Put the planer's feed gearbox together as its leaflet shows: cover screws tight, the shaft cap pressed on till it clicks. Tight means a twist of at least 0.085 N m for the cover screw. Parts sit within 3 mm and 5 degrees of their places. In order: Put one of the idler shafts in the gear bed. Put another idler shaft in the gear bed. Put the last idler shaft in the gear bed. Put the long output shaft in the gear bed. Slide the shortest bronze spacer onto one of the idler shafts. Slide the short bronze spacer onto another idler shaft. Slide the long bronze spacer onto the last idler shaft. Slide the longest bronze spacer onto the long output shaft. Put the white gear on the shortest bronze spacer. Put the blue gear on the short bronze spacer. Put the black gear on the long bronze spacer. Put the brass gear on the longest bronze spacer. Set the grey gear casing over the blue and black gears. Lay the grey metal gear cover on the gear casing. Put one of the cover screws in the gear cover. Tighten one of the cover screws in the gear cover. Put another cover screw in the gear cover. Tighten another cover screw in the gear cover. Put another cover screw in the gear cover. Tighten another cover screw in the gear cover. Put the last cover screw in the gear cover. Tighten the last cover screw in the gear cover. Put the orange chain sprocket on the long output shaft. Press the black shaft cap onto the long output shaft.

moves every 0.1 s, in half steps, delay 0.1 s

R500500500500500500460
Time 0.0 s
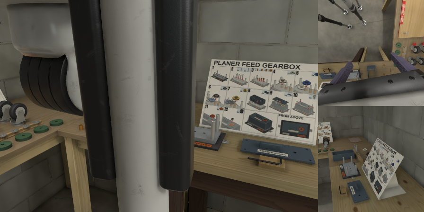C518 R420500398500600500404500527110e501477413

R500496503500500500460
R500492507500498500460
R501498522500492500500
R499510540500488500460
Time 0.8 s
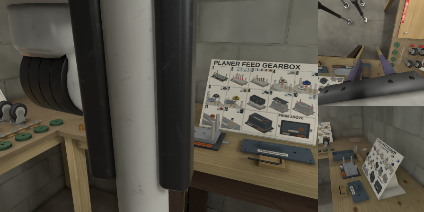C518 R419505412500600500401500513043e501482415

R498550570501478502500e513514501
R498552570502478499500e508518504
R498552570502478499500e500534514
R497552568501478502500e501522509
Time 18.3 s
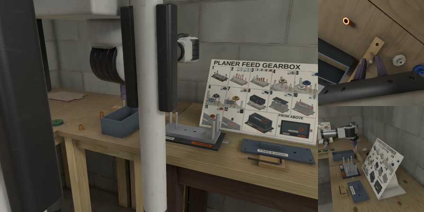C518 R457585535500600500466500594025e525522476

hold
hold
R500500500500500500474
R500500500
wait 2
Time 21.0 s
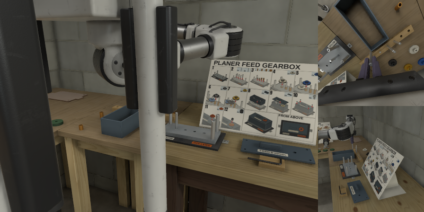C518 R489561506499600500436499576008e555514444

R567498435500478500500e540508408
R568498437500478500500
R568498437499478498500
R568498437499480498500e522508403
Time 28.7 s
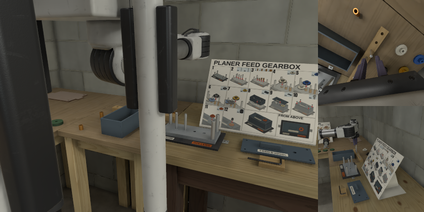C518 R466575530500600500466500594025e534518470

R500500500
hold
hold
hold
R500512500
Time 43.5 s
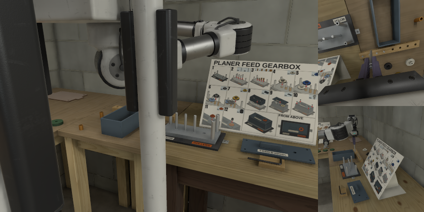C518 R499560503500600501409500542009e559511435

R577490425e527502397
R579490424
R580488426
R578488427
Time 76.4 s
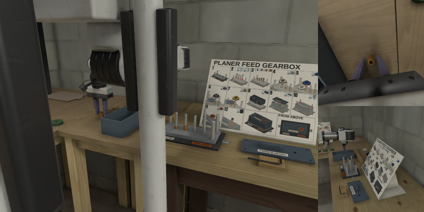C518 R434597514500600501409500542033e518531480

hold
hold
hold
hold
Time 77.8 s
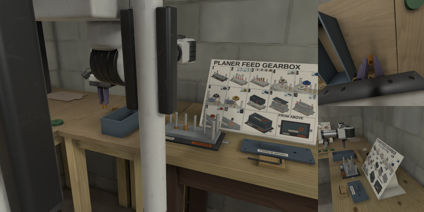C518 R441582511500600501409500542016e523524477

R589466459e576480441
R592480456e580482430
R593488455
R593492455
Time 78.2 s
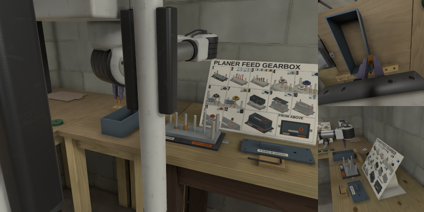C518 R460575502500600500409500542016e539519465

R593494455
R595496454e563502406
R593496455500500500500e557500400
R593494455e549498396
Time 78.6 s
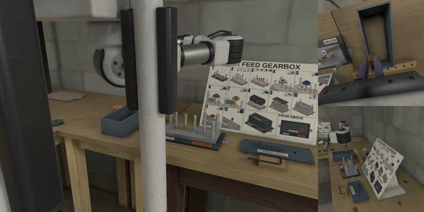C518 R480574492500600500409500542016e554520445

R593494455
R593494455
R593494455
R595494457
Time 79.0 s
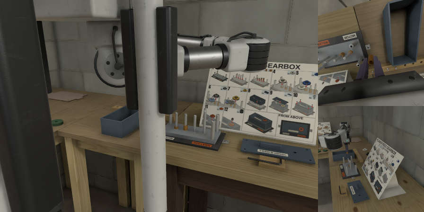C518 R500572482500600500409500542016e564521422

R593496458e512504390
R593496455e503502394
R592494456e498502398
R585494461e494504413
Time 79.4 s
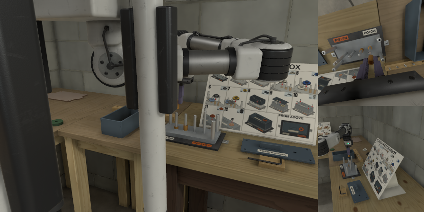C518 R521571472500600500409500542016e567522398

R574496466e492502430
R553498474e492500451
R533498484
R515498494
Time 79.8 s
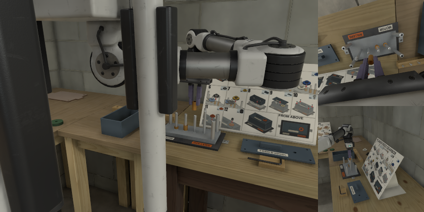C518 R535571466500600500409500542016e565523382

hold
R500500500
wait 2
R499506498
R497514495
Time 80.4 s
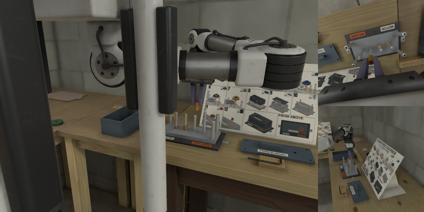C518 R536570465500600500409500542016e564523380

R494520492
R494524492
R495520496
R499512498
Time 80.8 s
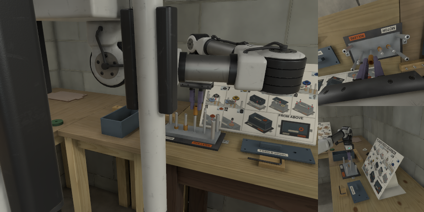C518 R535575464500600500409500542016e564526379

R500506500
hold
hold
hold
R500508500
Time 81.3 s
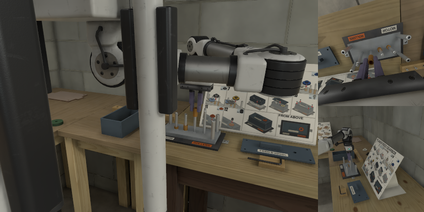C518 R535576464500600500409500542016e564527379

R500518500
R500530500
R500536500502500499500
R500540500
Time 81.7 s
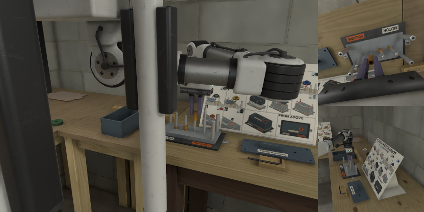C518 R535581464500600500409500542016e564529379

R500540500e498516497
R500536500e499510496
R500530500
R500522500
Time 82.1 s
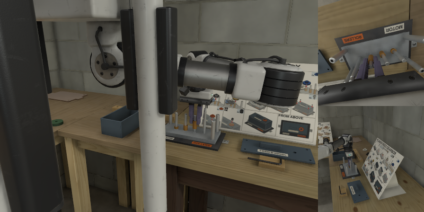C518 R535589464500600500409500542016e563532378

R500512500
R500506500
hold
hold
R500500500500500500515
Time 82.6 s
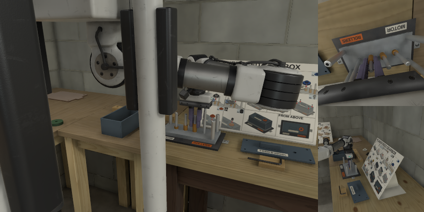C518 R535592464500600500409500542016e563534378

R500500500500500500508
hold
hold
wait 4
R500488500
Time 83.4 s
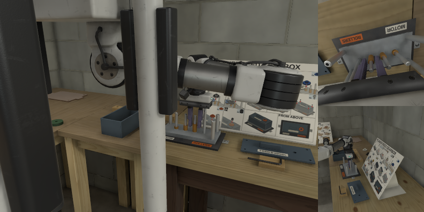C518 R535592464500600500409500542024e563534378

R500474500
R500452500
R500432503500500500509
R498428511
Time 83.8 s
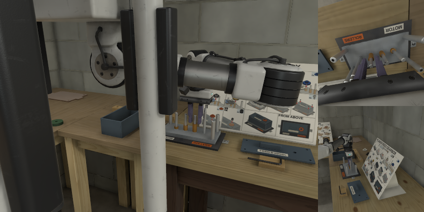C518 R535586464500600500409500542024e564531378

R497438524e509462530
R493464549
R488486573
R485502592
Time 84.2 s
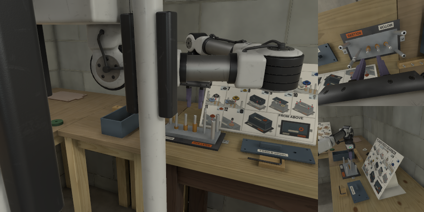C518 R534573469500600500409500542033e565525385

R483512600
R483516603e500498606
R483516603e490496603
R486516604e483500600
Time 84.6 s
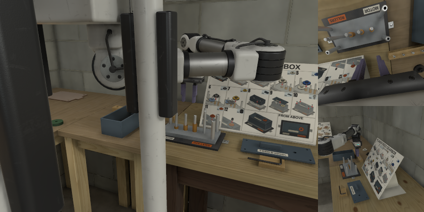C518 R530575490500600500409500542033e566524408

R484516605e478508597
R484516605e473504593
R484516605
R486516604
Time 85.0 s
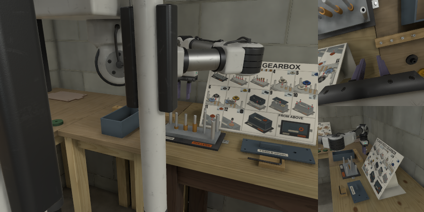C518 R527578513500600500409500542033e562524430

R484516605
R484516605e448504589
R484514605e441498589
R487514605e435498584
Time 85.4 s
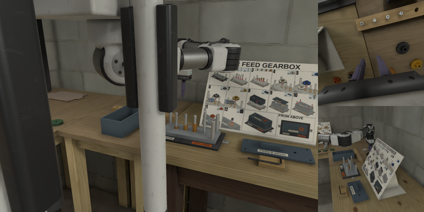C518 R523581535499600499409500542033e552526450

R486514604503500498500
R488514597
R490512586
R494508561
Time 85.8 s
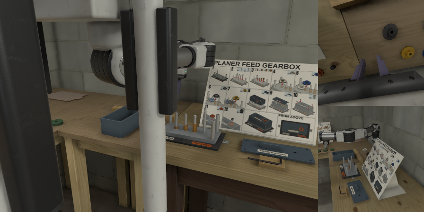C518 R520584557500600500409500542033e536526468

R497506537
R500504517
R500502507
hold
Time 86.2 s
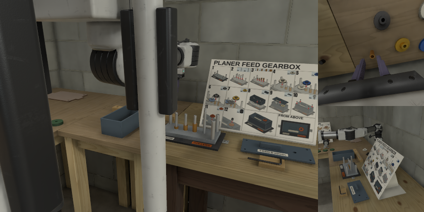C518 R518585566500600500409500542033e525527476

hold
hold
R500508500
R498518501
R497530502
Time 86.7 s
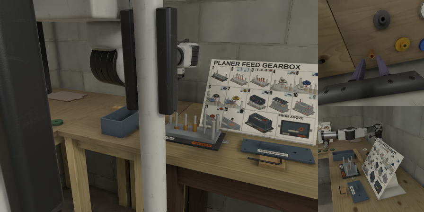C518 R518586566500600500409500542033e525527476

R498538504
R500534503
R498524501
hold
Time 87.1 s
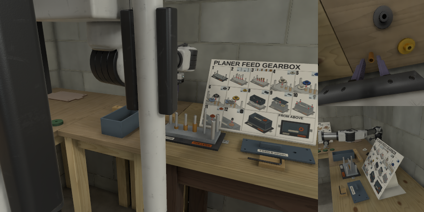C518 R518593567500600500409500542033e524531477

hold
R500500500500500500467
hold
hold
hold
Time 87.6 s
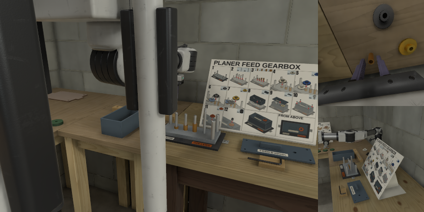C518 R518594567500600500409500542032e523531477

hold
hold
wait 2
R502492496e506490498
R502480489e517482493
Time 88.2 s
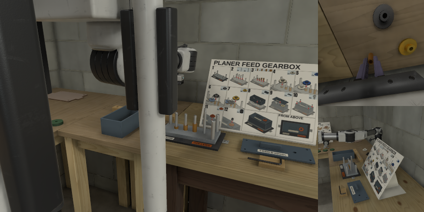C518 R518594567500600500409500542016e523531477

R508470467
R515466442
R520464422498500501500
R522464408
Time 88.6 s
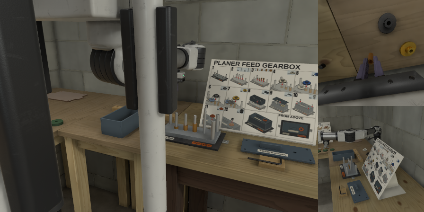C518 R520589560501600501409500542016e533528470

R522466400e578486417
R524468399e570482416
R525468398
R525470398
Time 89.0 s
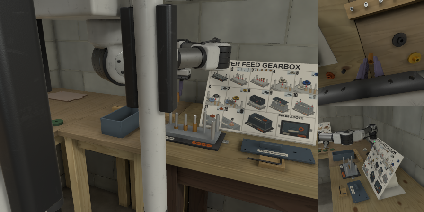C518 R524581540501600501409500542016e550525453

R525470398e549486411
R524472399e542488411
R527472400498500501500
R527472400
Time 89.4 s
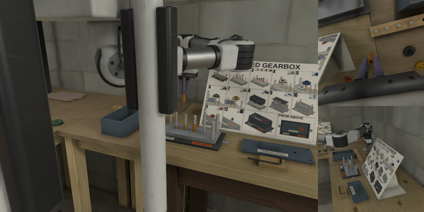C518 R530575518501600501409500542016e560523433

R524472399
R524472399
R527472400e513484397
R527472400e505478398
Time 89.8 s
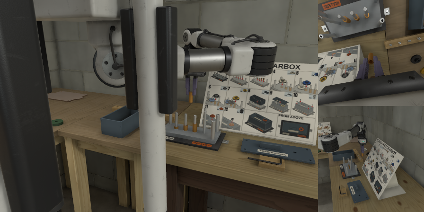C518 R535569497501600501409500542016e566523412

R525472398498500501500
R525472401
R524474409e488484401
R521478419e481460408
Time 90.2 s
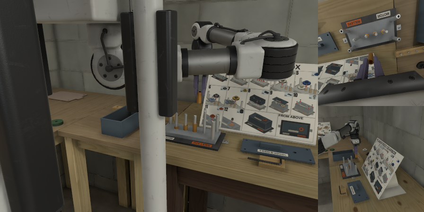C518 R541563475500600501409500542016e566520389

R515484442e483464431
R509490464e488484459
R506494484
hold
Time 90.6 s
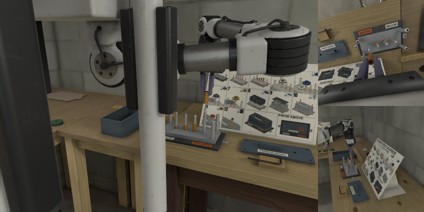C518 R544560462500600500409500542016e562514374

R502500499
hold
R500500500
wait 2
R498506497
R497512495
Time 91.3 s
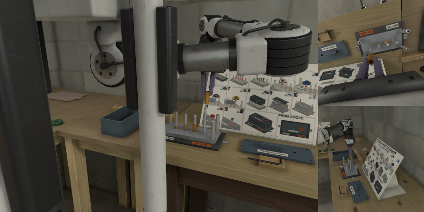C518 R544560461500600500409500542016e562514374

R495518493
R494522495
R495518496
R499512498
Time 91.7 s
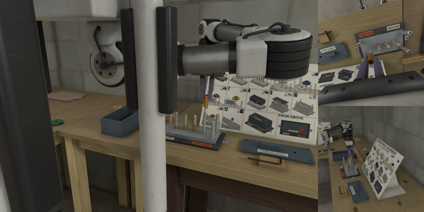C518 R543563460500600500409500542016e562516372

hold
hold
hold
R500512500
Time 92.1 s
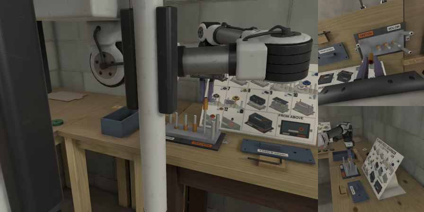C518 R543565460500600500409500542016e562517372

R500524500
R500534500
R500542500
R500546500
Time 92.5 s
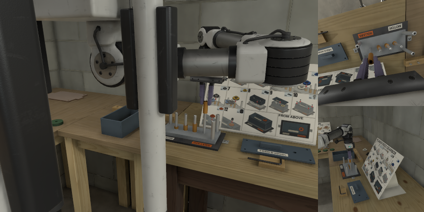C518 R543570460500600500409500542016e562520372

R500546500e500516497
R500546500
R499544498
R500542500
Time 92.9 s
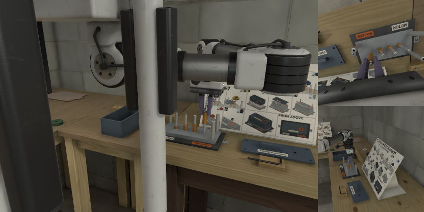C518 R543580460500600500409500542016e562524372

R500538500
R500528500
R500516500
R500506500
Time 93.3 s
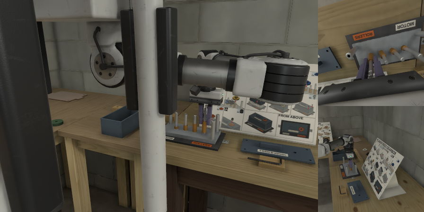C518 R543588460500600500409500542016e562529372

hold
hold
R500502500500500500514
R500502500500500500508
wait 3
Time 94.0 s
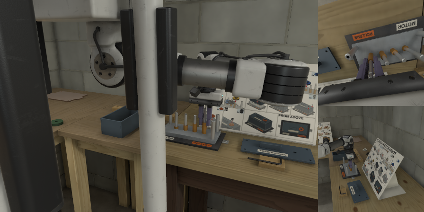C518 R543589460501600500409500542016e562529371

hold
hold
hold
R500488500
R500472500
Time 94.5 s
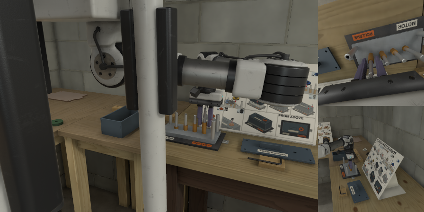C518 R543589460500600500409500542024e562530371

R500450500
R500432500500500500513e503460500
R498430501
R496438505
